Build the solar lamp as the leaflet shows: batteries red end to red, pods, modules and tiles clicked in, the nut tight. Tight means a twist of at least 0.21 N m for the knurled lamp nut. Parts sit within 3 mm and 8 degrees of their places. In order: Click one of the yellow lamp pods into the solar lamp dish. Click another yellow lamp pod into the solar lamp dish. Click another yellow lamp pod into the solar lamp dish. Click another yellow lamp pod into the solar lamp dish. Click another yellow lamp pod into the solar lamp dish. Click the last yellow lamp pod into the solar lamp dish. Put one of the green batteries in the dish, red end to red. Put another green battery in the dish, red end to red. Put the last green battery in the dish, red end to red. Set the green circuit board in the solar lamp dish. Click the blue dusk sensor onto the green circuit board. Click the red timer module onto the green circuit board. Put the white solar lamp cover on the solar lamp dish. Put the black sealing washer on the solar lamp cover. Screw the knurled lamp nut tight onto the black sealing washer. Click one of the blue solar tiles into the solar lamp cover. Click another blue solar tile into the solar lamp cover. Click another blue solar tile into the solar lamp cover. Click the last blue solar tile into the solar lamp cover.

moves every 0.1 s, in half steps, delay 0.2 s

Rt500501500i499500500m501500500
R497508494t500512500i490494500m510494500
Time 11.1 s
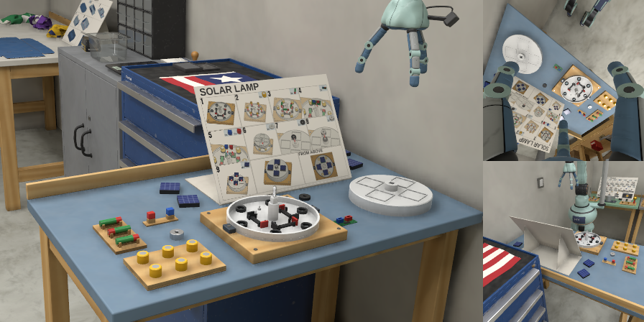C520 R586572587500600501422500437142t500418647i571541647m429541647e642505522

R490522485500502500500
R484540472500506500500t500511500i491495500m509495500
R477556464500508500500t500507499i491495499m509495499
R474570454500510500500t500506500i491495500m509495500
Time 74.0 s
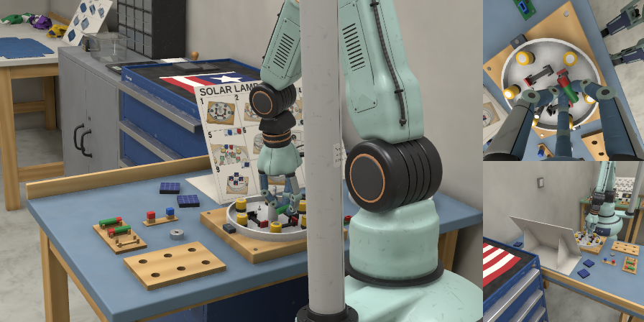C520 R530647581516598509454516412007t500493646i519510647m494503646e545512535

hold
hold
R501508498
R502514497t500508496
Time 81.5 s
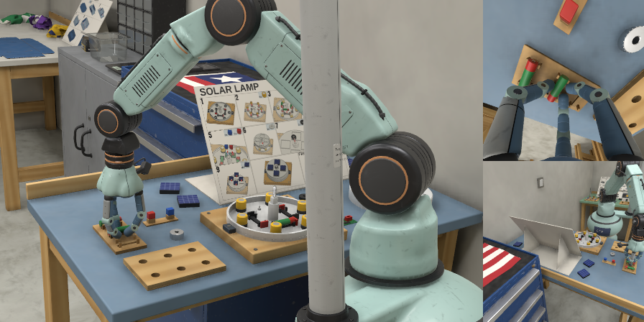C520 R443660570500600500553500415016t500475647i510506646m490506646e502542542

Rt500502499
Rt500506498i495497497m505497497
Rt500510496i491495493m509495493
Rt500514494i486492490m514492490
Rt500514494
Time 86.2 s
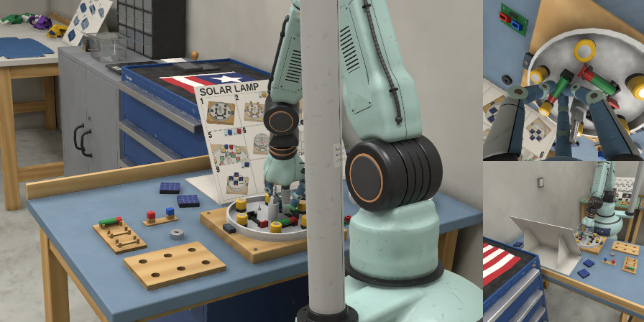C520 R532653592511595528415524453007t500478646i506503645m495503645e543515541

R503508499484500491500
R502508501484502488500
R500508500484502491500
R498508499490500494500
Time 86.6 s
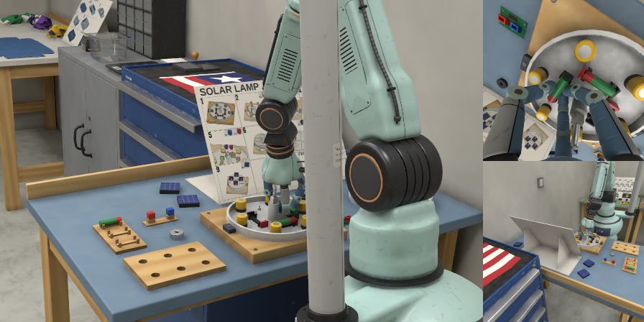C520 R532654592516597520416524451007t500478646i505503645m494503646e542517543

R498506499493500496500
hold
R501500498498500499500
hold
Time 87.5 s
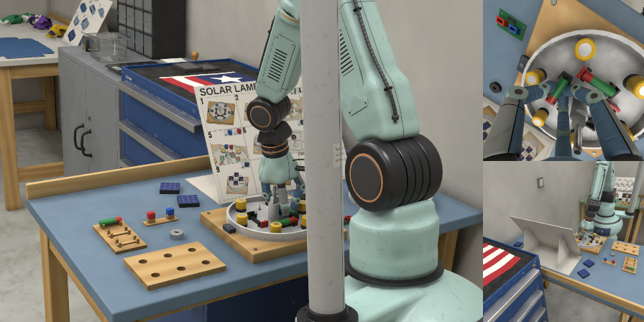C520 R532655592520597513417524449007t500478646i505503645m494503646e540519547

R498482499m497501499
R497466501t500500499i501499500m500499500
R501444510t500497500i512506500m489506500
R505428519t500499500i511506501
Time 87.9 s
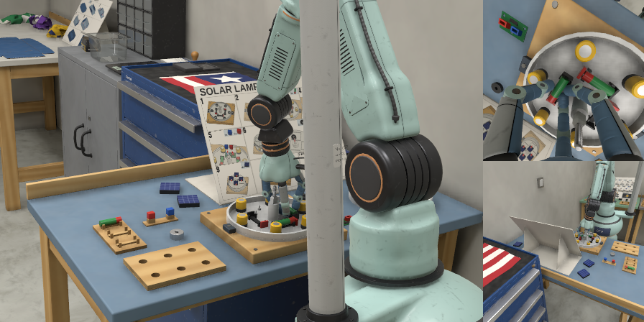C520 R532653592520597513417524449014t500474647i508505645m491505646e540518546

R495414513t500502501i511506501m489506501
R480408495t500503500m494504501
R457416471
R442430453i501501500
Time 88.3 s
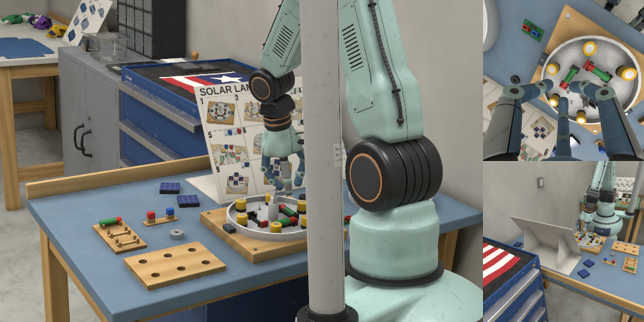C520 R532638594520597513417524449029t500473647i518510646m482510646e546512536

R433446441
R429458434
R423466433
R416472438
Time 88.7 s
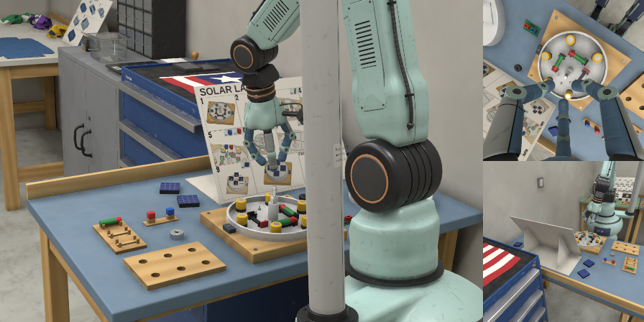C520 R521622585520597514417525449031t500476646i520512647m479512647e550508524

R410486460
R408504487
R424530528
R448552562
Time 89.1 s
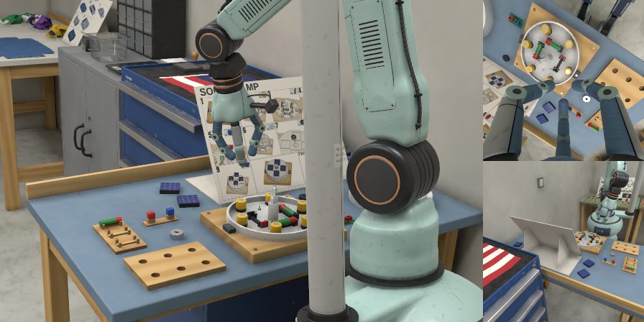C520 R503616573521597514417525449032t500476646i520512647m479512647e548507522

R470570577
R481580572
R493590556
R501596538502502501500
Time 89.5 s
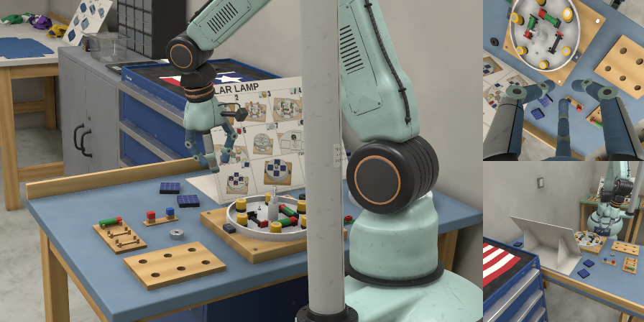C520 R491626583521597512417524449032t500476646i520512647m479512647e534515533

R497584521504512505500
R485562505504524509500
R474538497506532510500
R466520494506536510500
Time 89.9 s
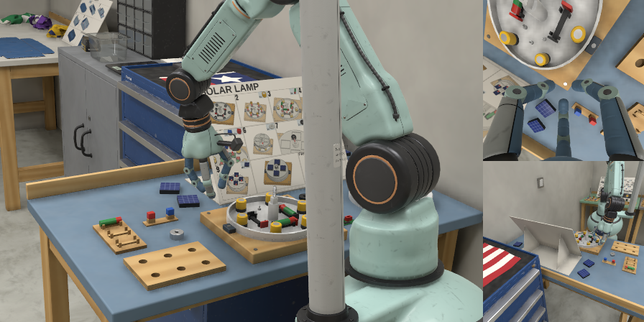C520 R490644592520597512415524453032t500476646i520512647m479512647e525524544

R463510492504536509500
R463502492502536508500
R466498492502536508500
R467496493502534508500
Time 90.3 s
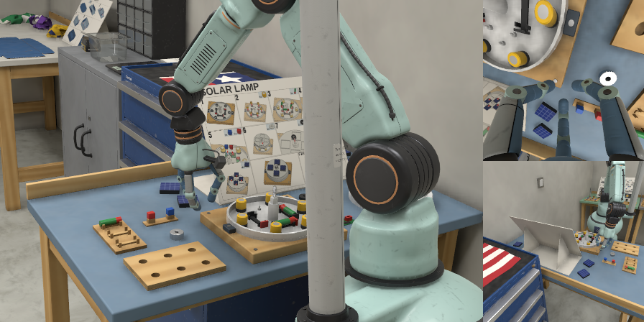C520 R483650591516598511405519477032t500476646i520512647m479512647e520528546

R468494491502536508500
R469492494502536508500
R471492495502536508500
R471492495500536507500
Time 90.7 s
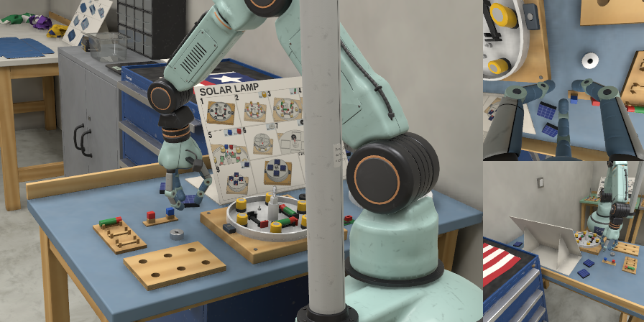C520 R475649589513599508401513504032t500476646i520512647m479512647e518529546

R470492492499536509500
R470492492499536509500
R470492492500536507500
R469492494499536506500
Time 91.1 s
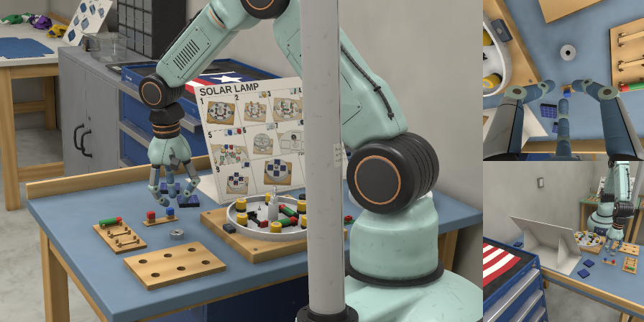C520 R469647588509599506405507531032t500476646i520512647m479512647e517530545

R466492494499536506500
R467492493499536506500
R466492492499536506500
R463494492499536506500
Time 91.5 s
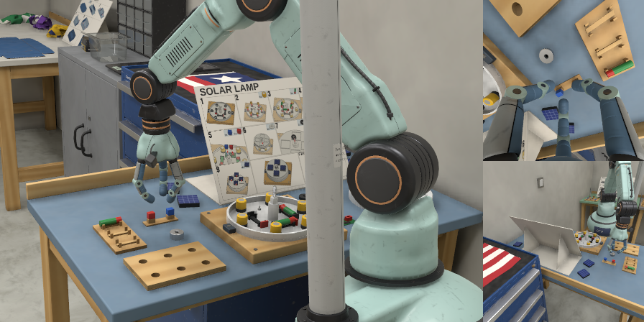C520 R462646586506600503417503556032t500476646i520512647m479512647e515531545

R457498494497536505500
R450500494497534505500
R439508493498526503500
R430518494499516502500
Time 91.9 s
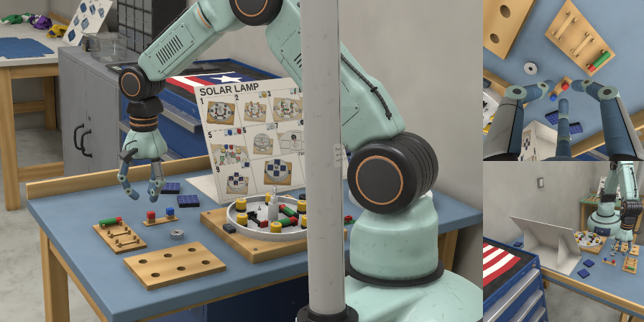C520 R453644584502600501435501576032t500476646i520512647m479512647e512534545

R436528498
R451532502501500503500
R466530503
R480522502
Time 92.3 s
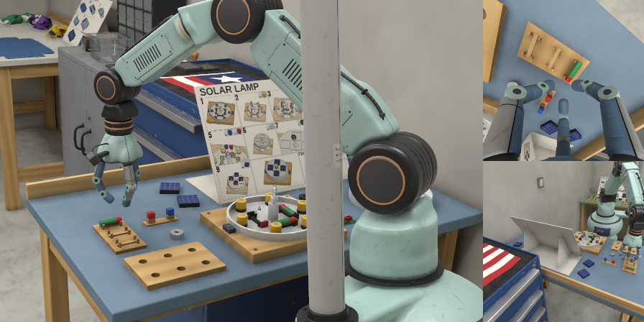C520 R441647583501600500446501584032t500476646i520512647m479512647e504543546

R490512501
R497504501
hold
hold
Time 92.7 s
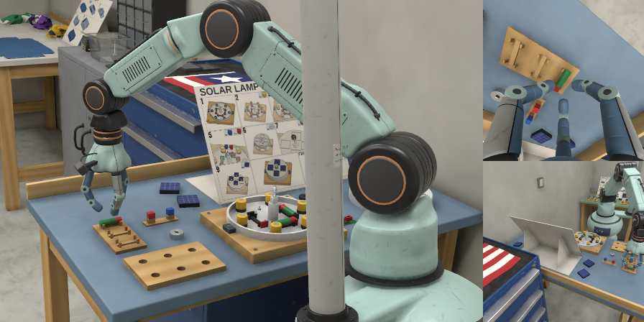C520 R434652584500600500446500584032t500476646i520512647m479512647e500548547

R498512503500502500500
R496524507500504500500
R499530506
R501528503
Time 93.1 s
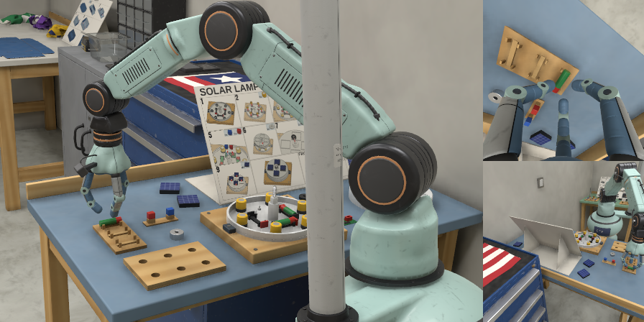C520 R434654584500600500446500584032t500476646i520512647m479512647e500549547

R501522498
R500512500t500504500i496497500m505497500
R500506500
Rt500499500
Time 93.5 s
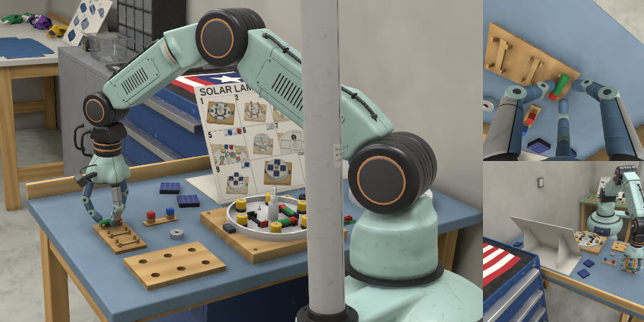C520 R434660585500600500447500585032t500476646i520512647m479512647e498552548

Ri496498500m505497500
Ri496498500m505497500
Ri496498500m505497500
Ri495498500m505497500
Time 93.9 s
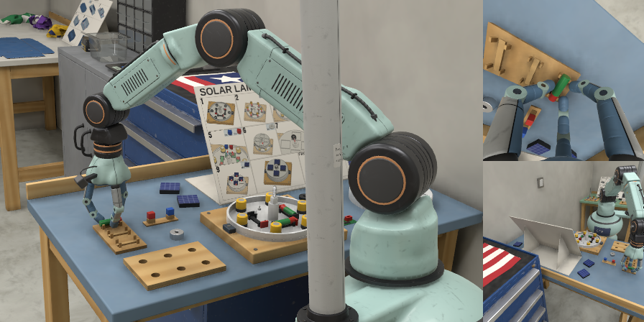C520 R434660585500600500447500585024t500475647i516509647m485509647e498553548

Ri495498500m505497500
Ri495497500m505497500
Ri495497500m506497499
Ri495497500m505497499
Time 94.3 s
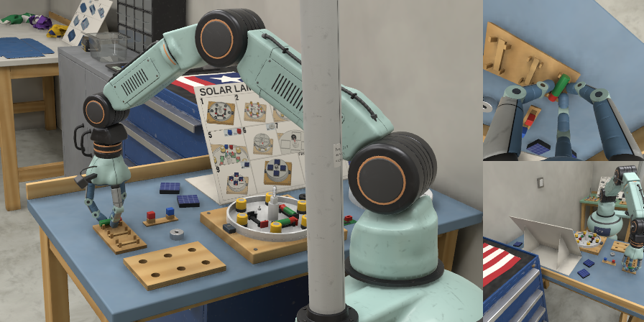C520 R434660585500600500447500585016t500475646i511507647m491505647e498553548

Ri495497499
Rt500503500i496498498m504498498
Rt500507498i491495494m509495494
Rt500512496i486492490m515492490
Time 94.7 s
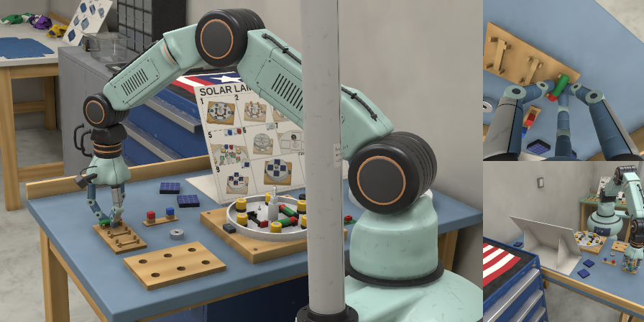C520 R434660585500600500447500585011t500475646i507504647m494503647e498553548

Rt500512495i485492490m516492489
R500498500t500512495i485492490m516491490
R502484501
R509468501500502500500
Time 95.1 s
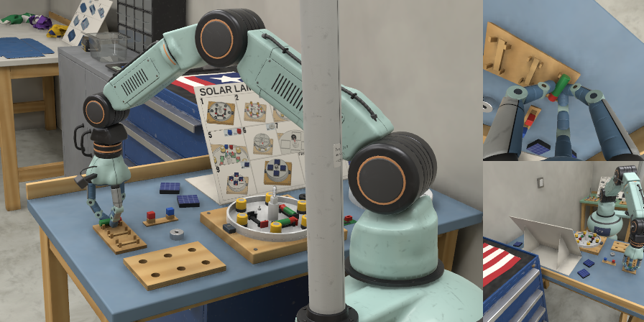C520 R434660585500600500447500585007t500477646i506503646m495502646e498553548

R536464498497512501500
R566466497495526501500
R590470496493538500500
R600474495490548501500
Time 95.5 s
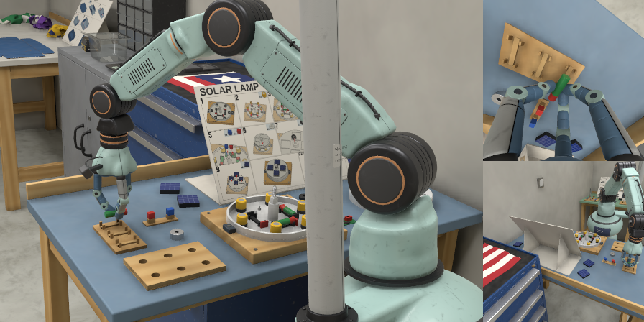C520 R437655585499600499450500587007t500477646i506502646m495502647e501547548

R606476496488556500500
R606478496486560496500
R607480495484564496500
R607482495484568496500
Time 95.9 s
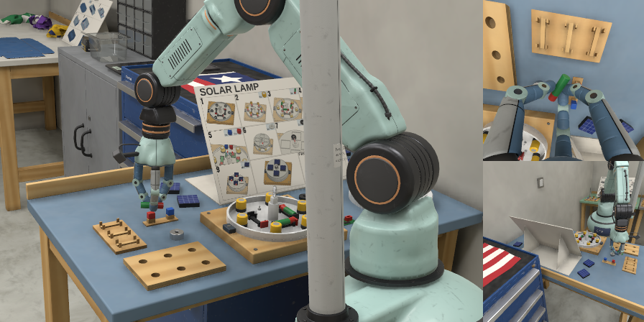C520 R461648583496600492488507599007t500477646i506502646m495502647e515533547

R606484496483568493500
R608486497482568492500
R609490498483564490500
R607494499483560490500
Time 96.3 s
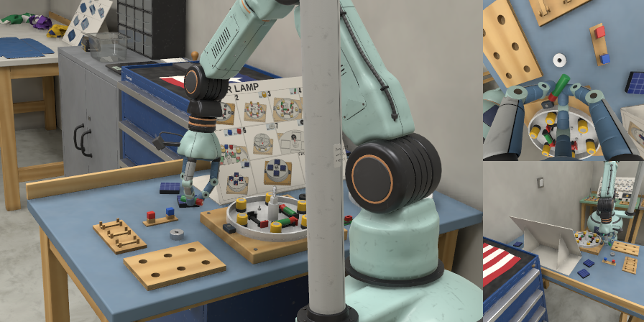C520 R484645582493598483538518591007t500477646i506502646m495502647e528524547

R601498500485552489500
R595506504487544490500
R577514507489534491500
R558520508492524493500
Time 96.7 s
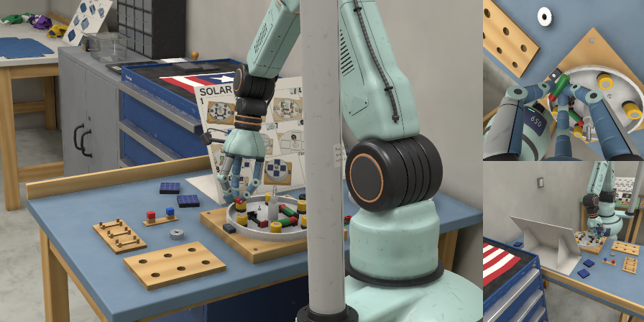C520 R507644582490596475573524563007t500477646i506502646m495502647e539519547

R537522508494516494500
R522520506498510496500
R510512503499504497500
R503504502
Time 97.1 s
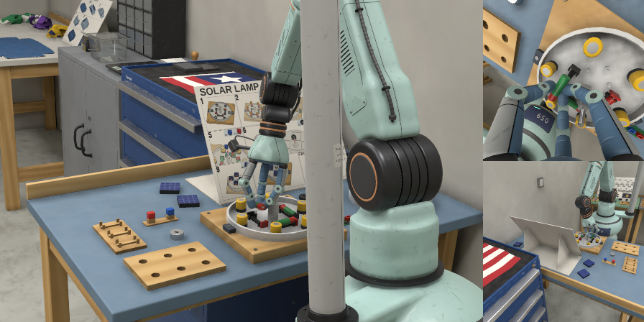C520 R518648583489595471584525548007t500477646i506502646m495502647e544520551

hold
hold
R497506501500498500500
R497512501
R499514502
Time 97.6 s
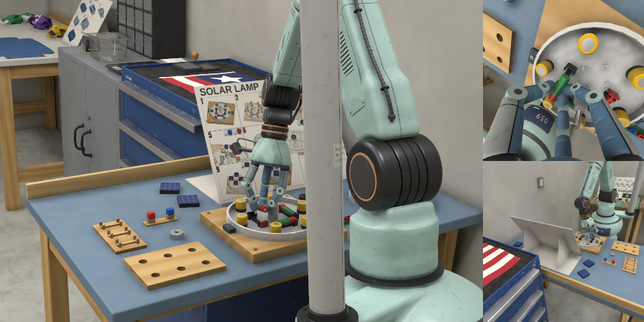C520 R519649583489595471585524547007t500477646i506502646m495502647e544521552

R499514502
R499510502
R498506503
R497506505503500502500
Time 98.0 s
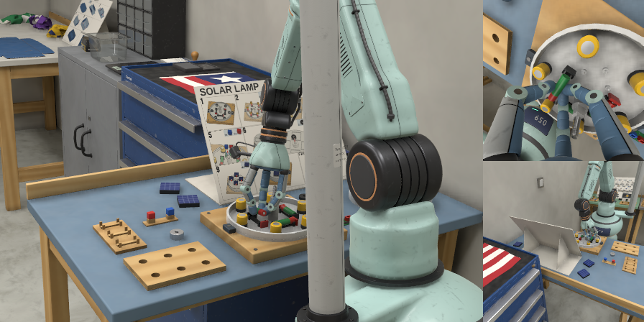C520 R519652584489595471584524548007t500477646i506502646m495502647e543522554

R497506505507500504500
R498504503510500506500
R499506502516500509500m516492489
R499508502517500510500
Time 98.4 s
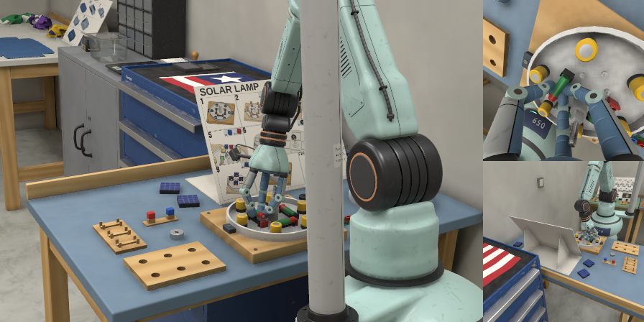C520 R518653584488596473584524549007t500477646i506502646m495502647e542523555

R502508501516500509500
R502506501510502506500
R502504501507502504500
hold
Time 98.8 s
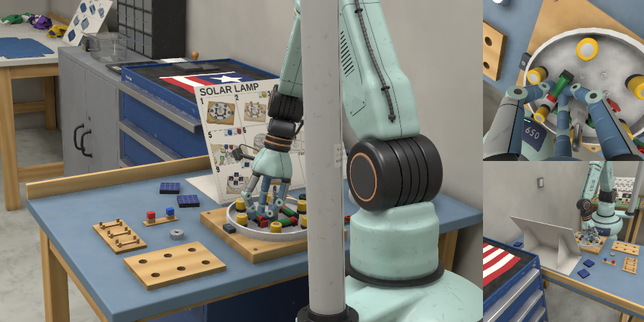C520 R519655584482597484582524552007t500477646i506502646m495502647e544520552

R499500502502500501500
hold
hold
R498498499t500506498i492496496m508496495
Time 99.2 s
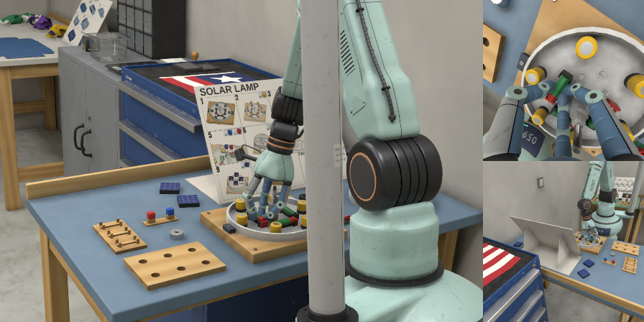C520 R519655584480597487582524552007t500477646i506502646m495502646e544520551

R497498498t500501500i499500500m501500500
R497498498t500498500i502501500m498501500
R498496499t500496500i504502500m497502500
R502484501t500496499m496501499
R503468502t500500499i499499500m500499500
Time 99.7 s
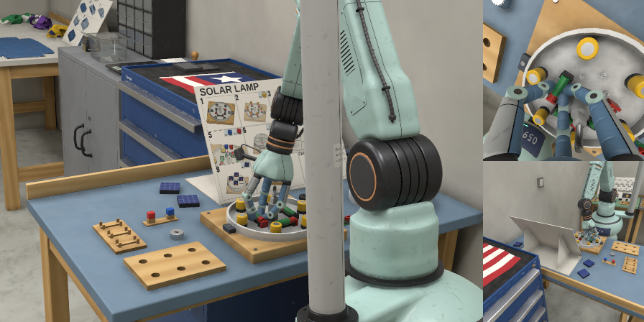C520 R518655584480597487582524552009t500477647i507504647m494503647e544520551

R496448495t500498500i509505500m490506500
R487432490t500501501i509506500m489507500
R478418485501494498500t500504501
R477408484504490498500
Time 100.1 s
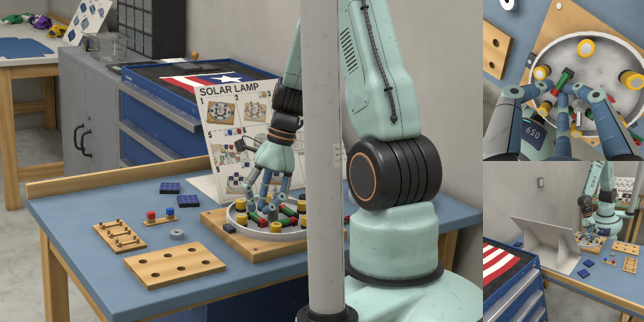C520 R519650584480597487582524552015t500474646i509505647m492504647e546516545

R486406488504488498500t500504500
R504418493505488496500i501501500
R540464507505486496500
R573508521505482496500
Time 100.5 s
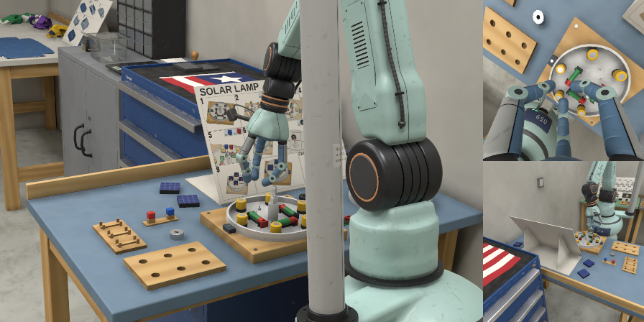C520 R515629581482598489579521558028t500477647i518510647m481511646e551509530

R590532531506482494500
R591538529508482493500
R592538528508482493500
R592538528507482492500
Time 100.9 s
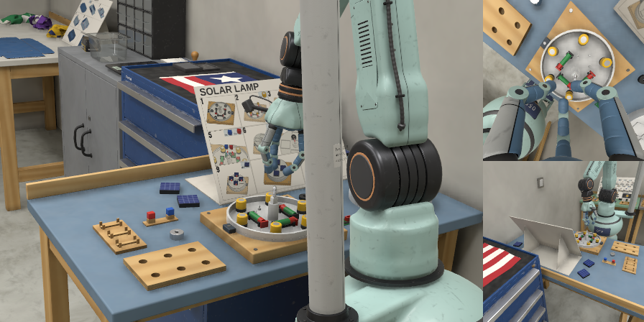C520 R528627584486599491572516567028t500478647i519511647m481511647e554508528

R591538529507482492500
R593538530507482492500
R593538530507482492500
R593538530507482492500
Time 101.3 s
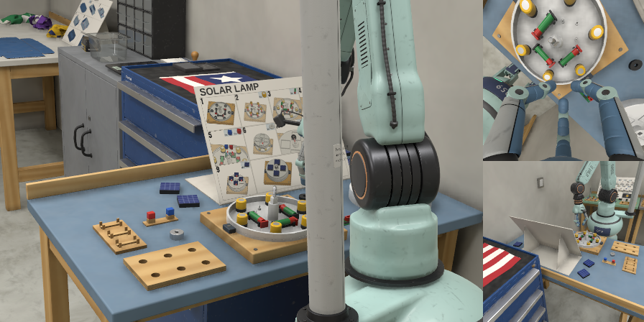C520 R548635591491599495563510577028t500478647i519511647m481511647e556510535

R590538531505484491500
R588538535505486491500
R578536549504490493500
R558534559503492495500
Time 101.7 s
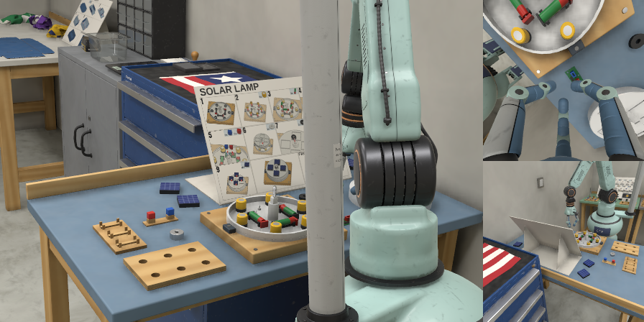C520 R568643597496600498553504585028t500478647i519511647m481511647e561513545

R517536542
R477534512
R459526488
R457520475
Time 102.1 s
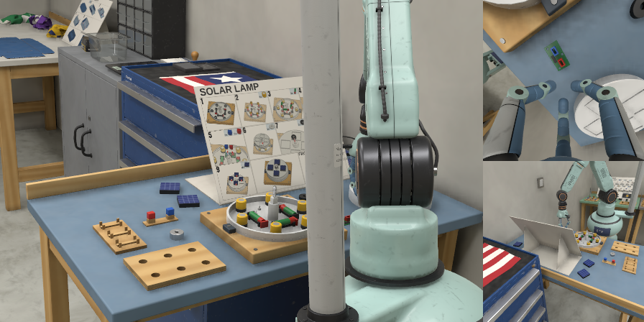C520 R579650608499600499548501588028t500478647i519511647m481511647e565520556

R467514477
R477508484
R488504493
hold
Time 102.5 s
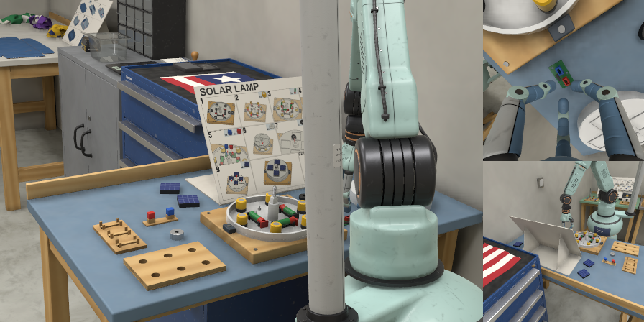C520 R572655604500600500548500588028t500478647i519511647m481511647e562521557

hold
hold
hold
R501512498
R501524498500498500500
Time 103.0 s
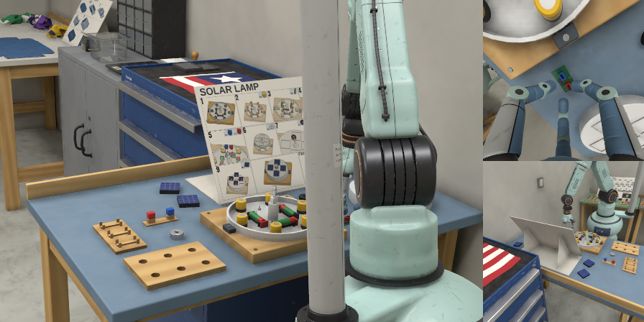C520 R569655603500600500548500588028t500478647i519511647m481511647e561520557

R501528498
R500526500
R498522499
R500516500
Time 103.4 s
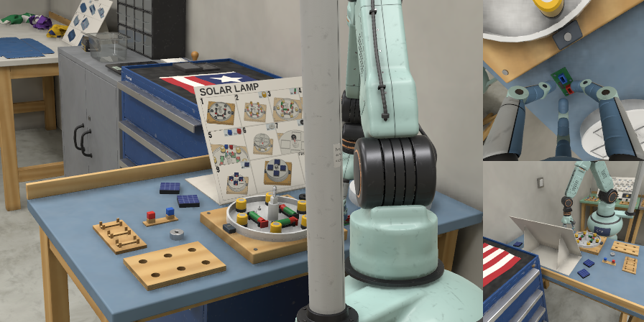C520 R570659603500600500547500588028t500478647i519511647m481511647e561523560

hold
hold
R500500500
Ri496497500m504498500
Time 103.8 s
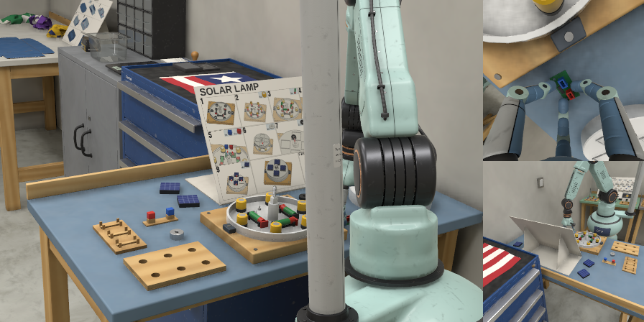C520 R570663603500600500547500588028t500478647i519511647m481511646e561524562

hold
Ri496497500
Ri501501500m504498500
Rm504498500
Rm504498500
Rm504498500
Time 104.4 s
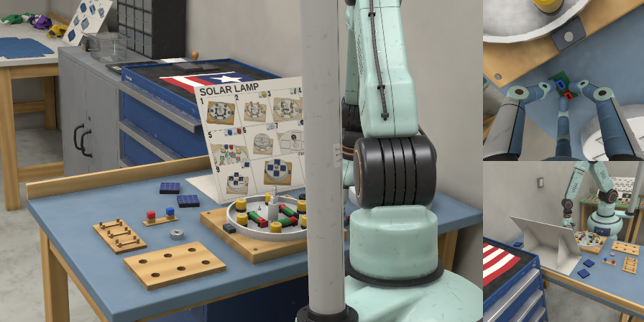C520 R570663603500600500547500588023t500478647i516509647m484509646e561524562

Rm504498500
Rm504498500
R500500500m504497500
Rm504497500
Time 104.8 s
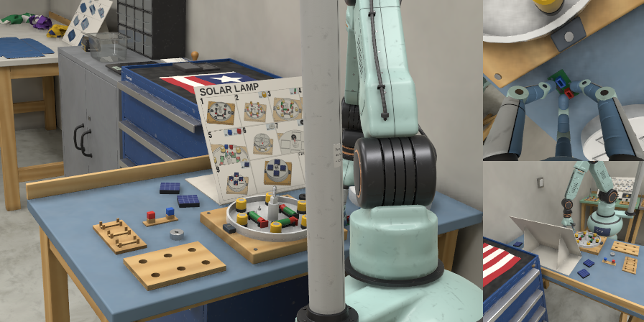C520 R570662603500600500547500588021t500478647i518510647m489507646e561524562

Rt500501499i498499499m501499499
Rt500504498i494496497m504498497
hold
Rt500503499
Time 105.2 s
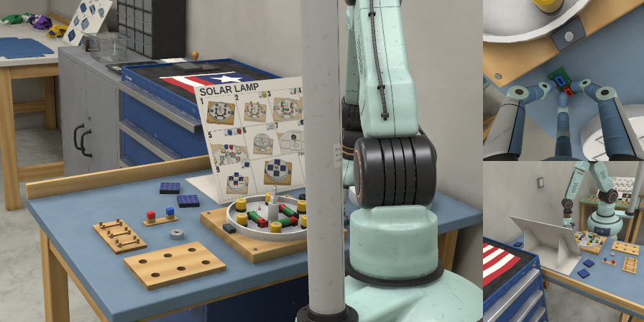C520 R570662603500600500547500588019t500478647i518511647m492504647e561524562

hold
R500496500
R497482501
R493466500
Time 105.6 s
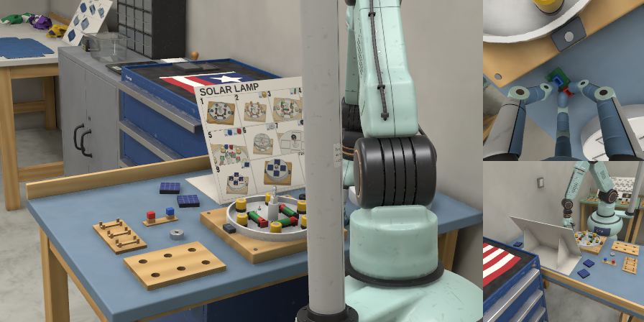C520 R570663603500600500547500588013t500482645i516508645m493503645e561524562

R477448500
R457438498
R434438499
R418444499
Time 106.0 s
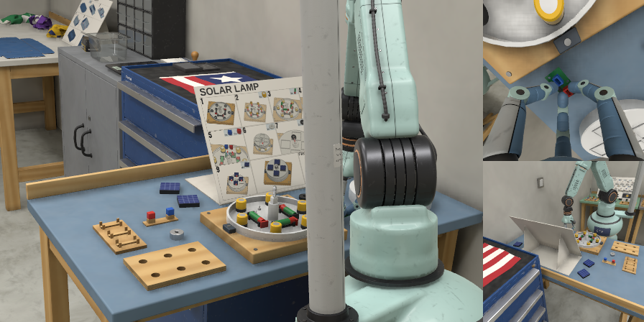C520 R567656603500600500547500588013t500482645i516508645m493503645e560520556

R406450499
R400458498
R398468497
R397476494
